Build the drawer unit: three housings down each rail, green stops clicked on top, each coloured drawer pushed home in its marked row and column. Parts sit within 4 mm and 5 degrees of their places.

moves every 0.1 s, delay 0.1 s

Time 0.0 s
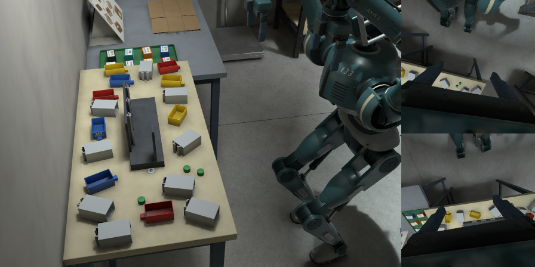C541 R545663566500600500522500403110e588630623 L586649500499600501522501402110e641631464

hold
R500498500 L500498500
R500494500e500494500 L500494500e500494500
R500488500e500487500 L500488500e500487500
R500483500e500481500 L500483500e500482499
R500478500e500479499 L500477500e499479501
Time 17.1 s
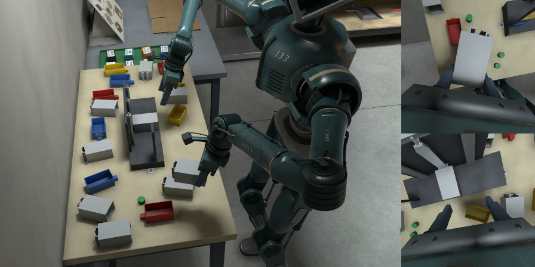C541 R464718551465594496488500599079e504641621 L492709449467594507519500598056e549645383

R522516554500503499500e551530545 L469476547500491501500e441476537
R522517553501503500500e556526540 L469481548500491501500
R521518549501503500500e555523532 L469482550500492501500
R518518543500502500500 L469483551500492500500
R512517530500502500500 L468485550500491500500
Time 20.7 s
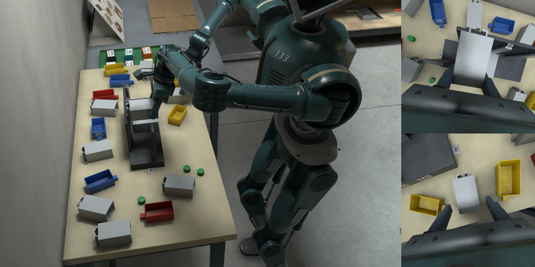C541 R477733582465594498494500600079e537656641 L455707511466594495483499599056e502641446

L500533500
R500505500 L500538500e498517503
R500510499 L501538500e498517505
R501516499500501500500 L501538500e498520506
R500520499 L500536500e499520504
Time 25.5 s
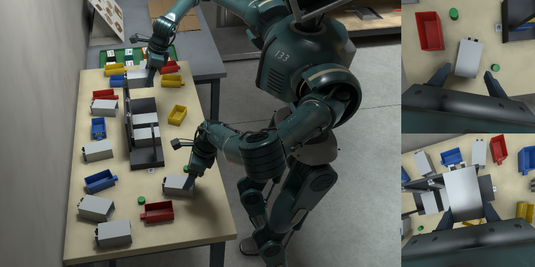C541 R448704551465594495483499599056e502645620 L486732460466594505514500599078e528644396

R500506500
R500506500
R501505500
R501505500500500498500
hold
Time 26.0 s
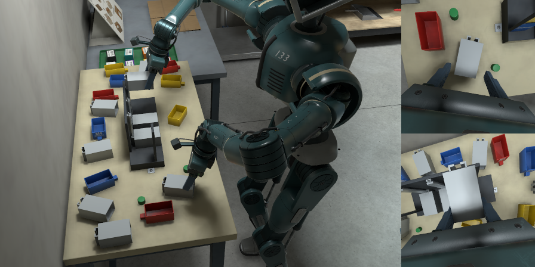C541 R448706551464593494483500599056e502646620 L486732460466594505514500599078e528644396

hold
R501502500
R501500500
R501496500
R501493500
R500491500
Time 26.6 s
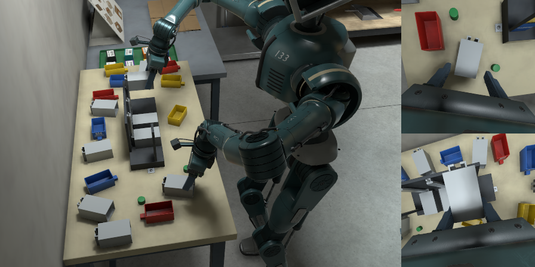C541 R448704551466594494483500599056e502645620 L486732460466594505514500599078e528644396

R500493500
R499495501
hold
hold
hold
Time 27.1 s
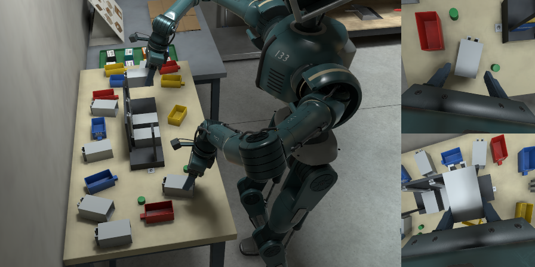C541 R448702551466594494483500599056e502644620 L486732460466594505514500599078e528644396

R500499500500501500500
R501499500
R501501499
R500505499
R500507500
R500507500
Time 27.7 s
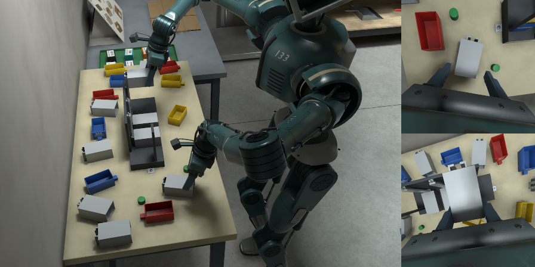C541 R448704551466594495484500599056e502645620 L486732460466594505514500599078e528644396

R500507500
R500506500
R500504500
R500502500
R500501500
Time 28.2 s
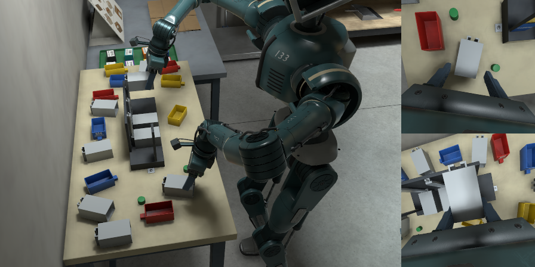C541 R448706551466594495484500599056e502646619 L486732460466594505514500599078e528644396

hold
hold
R500505500e499498498
R500511500
R500522500
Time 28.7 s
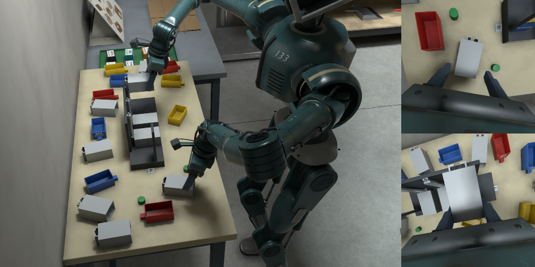C541 R448709551466594495484500599056e502646619 L486732460466594505514500599078e528644396

R501533500 L500501500
R500538500 L499505500
R500539500 L499511500e499513499
R500538500 L499516499e500521498
R500536500 L499520499
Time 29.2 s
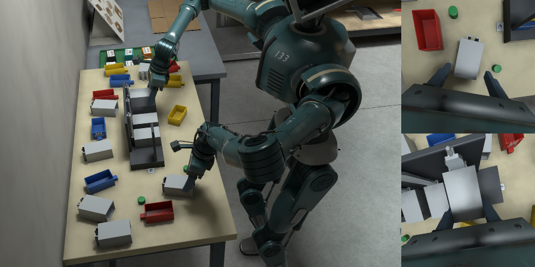C541 R448728551466594495484500599056e499654617 L485736460466594505514500599078e528649395

R500529500 L499520499
R501521500 L500519500
R501512500 L501514500
R500506500 L501509500
R500502500 L500504500
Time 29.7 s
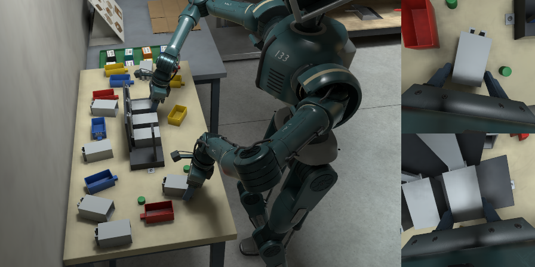C541 R448738551466594495484500599056e498658616 L485745459466594505514500599078e526655396

R500501500500500499500
hold
R500501500500500500512 L500500500500499500470
hold
L500500500500500500500
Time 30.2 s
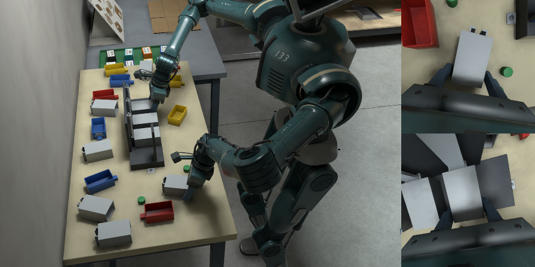C541 R448738551467594495484499599068e498658615 L485745459466594504513500599066e526655396

hold
hold
hold
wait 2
R501495500e501495502 L500495500
R503489501e501491502 L500487500
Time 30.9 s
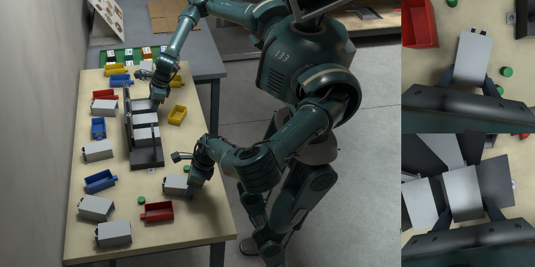C541 R448738551466594495484500599068e498658616 L485744459466594505513500599056e526655396

R507475502 L500471501
R510461503 L499455501500499500500
R510451506500500499500 L497443503500496500500
R509450513500500498500 L496439506500494500500
R509458528500500498500 L492439512500493500500e500464508
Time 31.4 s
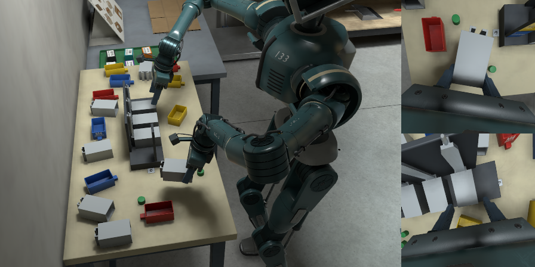C541 R453717554467594495484500599068e504650622 L484720461466594503508500600056e530642394

R512469543501500498500 L487443520500493500500
R515478551501499498500 L481451530500493500500
R516482553500499498500 L476460540500493500500
R516485553500500498500 L472475547500493501500
R515486553501500498500 L470487551500493501500e466492553
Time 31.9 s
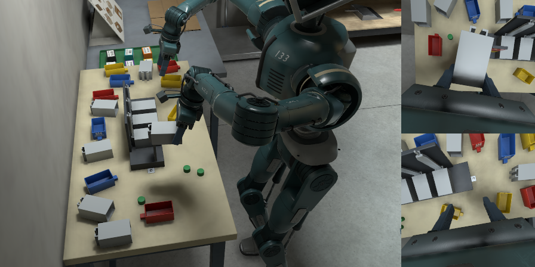C541 R462704583471596495483500599068e528651638 L473696481466594499494499600056e520628411

R514487550501500498500 L468496554500493501500e468496558
R513489545500500498500 L468501554500493501500e472502559
R511493535500500498500 L470504550501494501500e478507555
R508496524501500498500 L474505544501495501500
R504498513 L480507533
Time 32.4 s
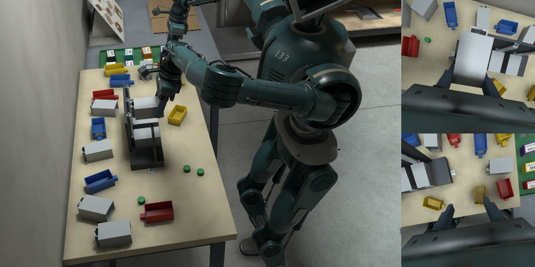C541 R468700601474596495483500598068e545656643 L459697506466594495483499599056e506630441

R501501505 L487509521500499501500
L493508509
L497505502500500501500
L499502499
hold
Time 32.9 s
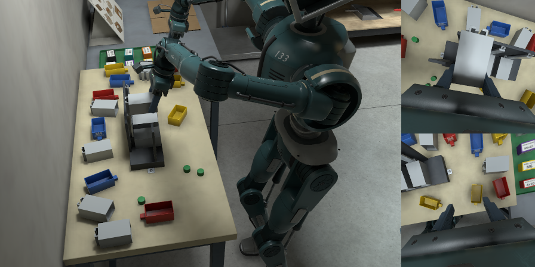C541 R468700602474596496483500599068e546656643 L455700511466594495482499598056e504633447

hold
hold
L501502499500501500500
L501505499
L501507499500501500500
L500507500
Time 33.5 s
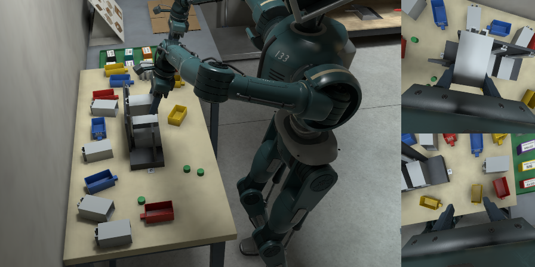C541 R468700602474596496483500599068e545656643 L456702511466594495483499599056e504634447

L500506500
L500506501
L500506500
L500506500
L500504500
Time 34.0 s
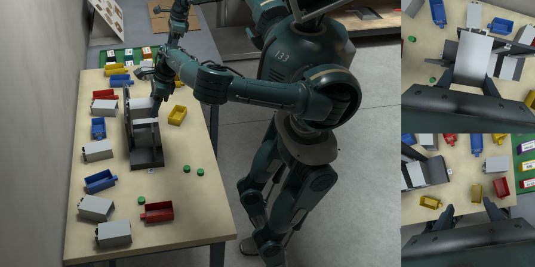C541 R468700602474596496483500599068e545656643 L456705511466594495484499599056e503636447

L501502500
L500501500
hold
L500500500
hold
L500500500
L500504500
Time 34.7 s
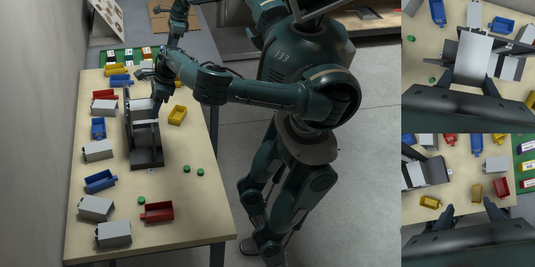C541 R468700602474596496483500599068e545656643 L456706511466594495484499599056e503636447

L500510500
L500520500e498508502
L500529500e497512504
L501532500e496516506
L501532500e497516504
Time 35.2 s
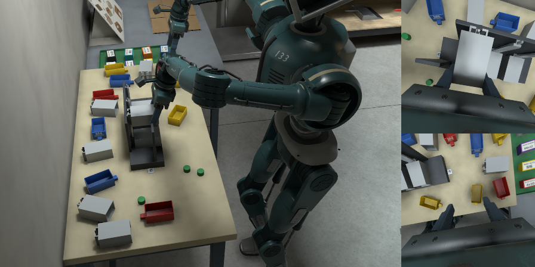C541 R468700602474596496483500599068e545656643 L456716511466594495484499599056e502641448

L500526500
L500519500
L501512500
L500506500500500500512
hold
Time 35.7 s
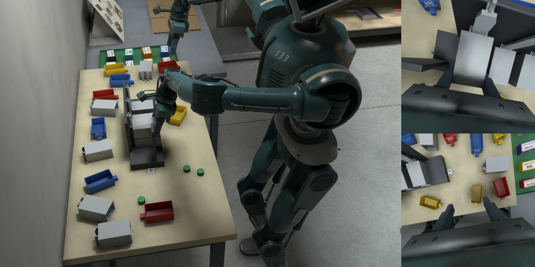C541 R468700602474596496483500599068e545656643 L456726511465594495483499599057e501647450

hold
hold
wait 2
R500496500 L501498500
R498491499500500500510 L502494500
R489485490500501499500 L505485501
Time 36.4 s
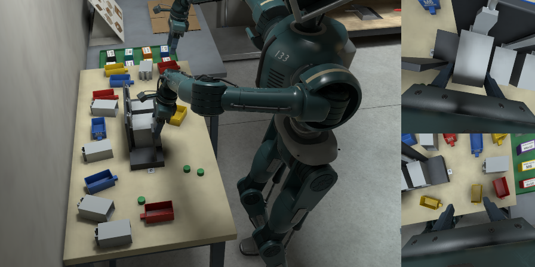C541 R468698602474596496483500599073e545656643 L456726511466594495483499599068e501646449

R480483480 L507475502
R470487471500503497500 L508462502
R465493465501505495500e445478478 L508452501500501499500e506472494
R463497462501506493500e443477471 L505446501500503499500e508469493
R462498462501506493500e445479466 L502444498500505500500e509472491
